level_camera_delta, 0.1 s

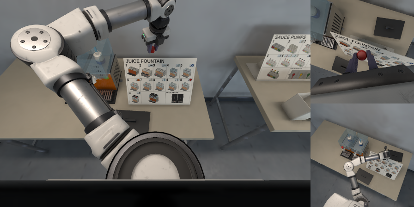R -14 376 554, -17 94 30, 86 0 51, 26. Base. Head 0 58. Camera 725, 0 85 53, 100 0 0

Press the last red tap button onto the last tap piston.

R446497490500505501474 B500500500 E500500
